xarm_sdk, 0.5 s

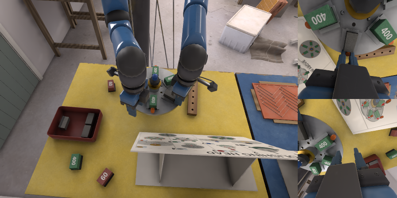R 417 -351 128, 0 0 -100, 48 -88 0, 41. L 471 -180 92, 0 0 -100, -35 94 0, 14. Base. Camera 686 -496 645, -44 33 -84, 59 81 1
right.set_servo_cartesian([417.2, -351.2, 128.0, 179.8, 0.1, 28.4])
right.set_gripper_position(373)
left.set_servo_cartesian([471.0, -180.0, 92.1, -179.9, 0.0, -159.6])
left.set_gripper_position(131)
base.move(0.0, 0.0, 0.0)

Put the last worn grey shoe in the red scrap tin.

right.set_servo_cartesian([417.0, -351.2, 128.0, 179.8, 0.0, 28.5])
left.set_servo_cartesian([471.3, -177.8, 119.0, -179.9, 0.0, -159.5])
left.set_gripper_position(0)
base.move(0.0, -0.1, 0.0)
